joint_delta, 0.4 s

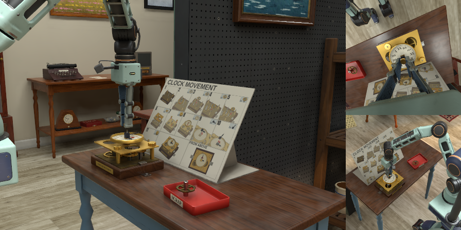R joints 17 41 54 102 -39 57 -126, 484 187 154, 0 1 -100, 3 100 1, 17. Torso joints 330. Base. Camera -32 -847 395, 55 81 -19, 83 -56 1

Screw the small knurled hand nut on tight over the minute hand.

R501501498503498496500495 B500500500
